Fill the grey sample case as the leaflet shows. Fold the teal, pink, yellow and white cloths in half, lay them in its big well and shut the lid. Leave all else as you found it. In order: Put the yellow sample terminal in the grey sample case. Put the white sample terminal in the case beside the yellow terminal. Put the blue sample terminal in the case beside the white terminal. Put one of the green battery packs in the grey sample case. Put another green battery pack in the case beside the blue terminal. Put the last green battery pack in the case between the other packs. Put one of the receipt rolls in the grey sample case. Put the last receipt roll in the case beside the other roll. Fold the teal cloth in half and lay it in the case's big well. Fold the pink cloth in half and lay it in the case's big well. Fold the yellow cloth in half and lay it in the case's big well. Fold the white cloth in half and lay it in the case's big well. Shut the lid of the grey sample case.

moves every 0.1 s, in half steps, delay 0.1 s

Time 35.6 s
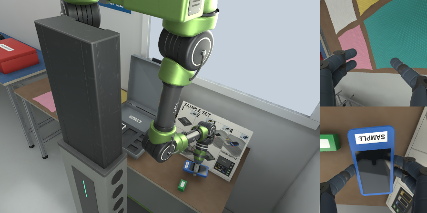C536 R565728433504600505530494595060t500463645i512540646m488539646e510645390 L385698542474581552539558429061t500539646i512462647m488462647e436646451

R418486542506462499500
R417488545506462499500
R419488547507462500500
R417488548509462499500
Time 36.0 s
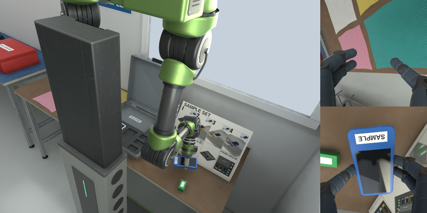C536 R551725440505599509508491599060t500463645i512540646m488539646e509644381 L385698542474581552539558429061t500539646i512462647m488462647e436646451

R415490549510462501500
R414490552508462502500
R413492553508462502500
R412492556508462502500
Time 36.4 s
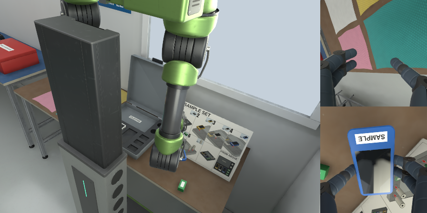C536 R536723449502599514485486598060t500463645i512540646m488539646e515643377 L385698542474581552539558429061t500539646i512462647m488462647e436646451

R410494557507460503500
R410494557507460503500
R409496555507460503500
R409496555504462502500
